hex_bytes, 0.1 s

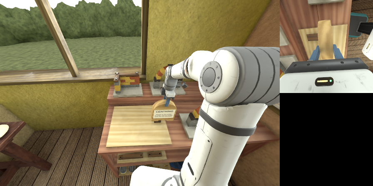R 178 478 483, -1 100 0, 4 0 -100, 43. Base. Head 8 39. Camera 753, 0 63 77, 100 0 0

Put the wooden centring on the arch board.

7258948658098097E5B29800800800800800
